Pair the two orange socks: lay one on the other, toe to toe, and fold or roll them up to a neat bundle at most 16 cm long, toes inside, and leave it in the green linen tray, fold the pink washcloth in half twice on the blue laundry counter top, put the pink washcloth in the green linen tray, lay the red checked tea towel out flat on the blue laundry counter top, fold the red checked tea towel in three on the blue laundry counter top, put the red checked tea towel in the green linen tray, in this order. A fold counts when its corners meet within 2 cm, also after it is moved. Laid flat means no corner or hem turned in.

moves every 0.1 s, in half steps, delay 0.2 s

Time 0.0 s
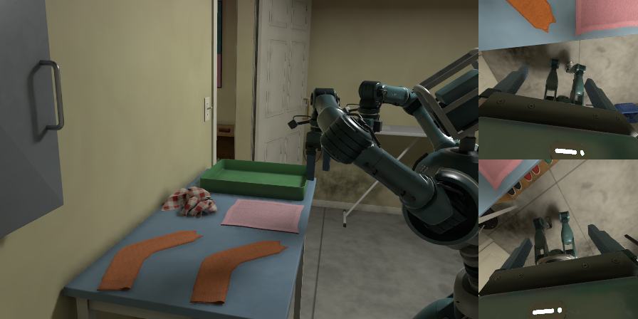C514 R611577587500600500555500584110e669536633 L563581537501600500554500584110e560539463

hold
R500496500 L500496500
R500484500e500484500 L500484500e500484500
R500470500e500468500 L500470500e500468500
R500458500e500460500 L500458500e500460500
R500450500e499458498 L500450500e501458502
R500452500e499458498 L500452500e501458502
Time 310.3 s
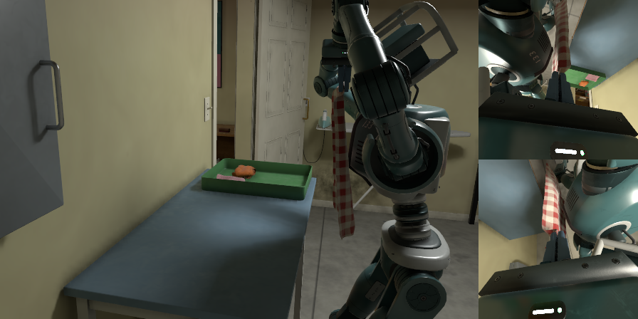C514 R586518578492588454597497477002e590522656 L571518519515588545403503525002e564511431

hold
B501499500
B505494500
B511486500
B517479499
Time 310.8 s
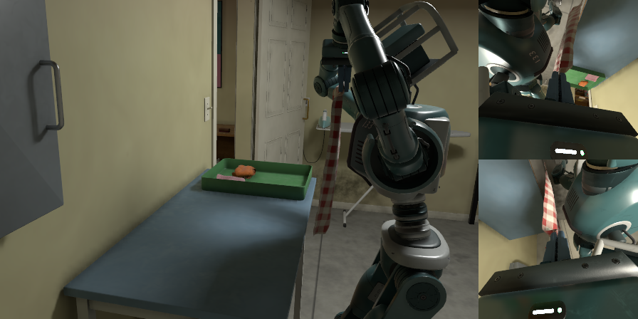C514 R586518578492588454597497477002e590522657 L571518519514588545403503524002e564511431

B522473499
B524470499
B524470499
B523472499
B520475499
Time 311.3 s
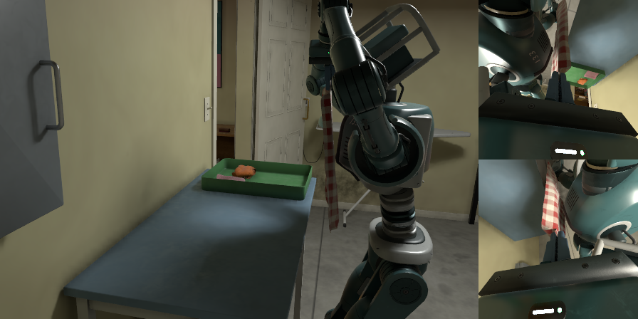C514 R579518593492588454597497477002e584522671 L565518533514588545403503524002e557511446

B515481500
B509489500
hold
R502498495
hold
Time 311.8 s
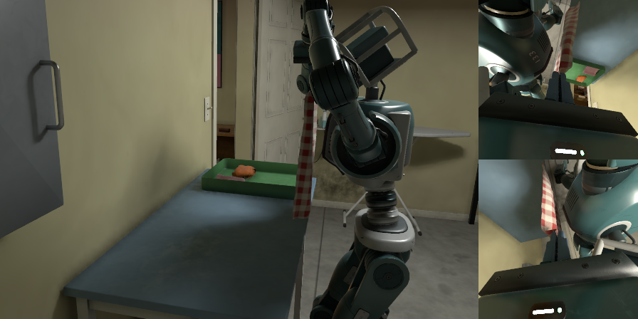C514 R573518607492588454597496477002e578522685 L558518548515588544403504525002e551511460

hold
hold
hold
hold
hold
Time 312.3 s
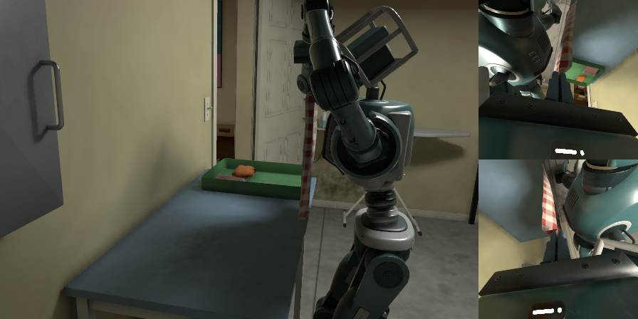C514 R573517607492588454597497477002e578522684 L558518547515588545403503525002e551511460

hold
hold
hold
hold
hold
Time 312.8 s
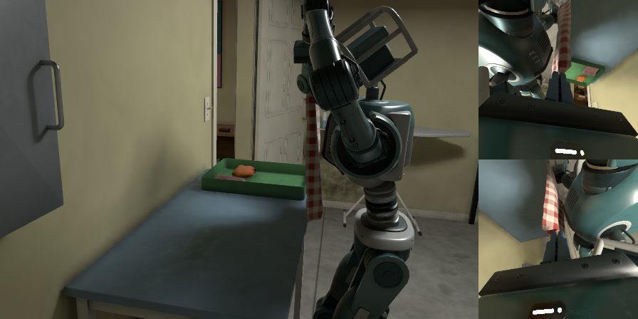C514 R573517607492588454597497477002e578522685 L558518547515588545403503525002e551511460

hold
hold
hold
hold
hold
